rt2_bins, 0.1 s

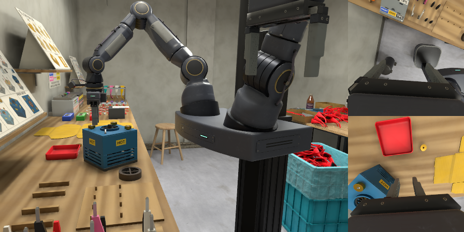R 448 -318 130, 0 0 -100, -30 -95 0, 35. L 299 438 343, 0 0 -100, 0 -100 0, 110. Base. Camera 654 744 337, -46 -87 -17, -88 47 2

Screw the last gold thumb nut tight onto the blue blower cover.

0 132 121 122 128 128 143 173 128 128 128 128 128 128 0 128 128 128
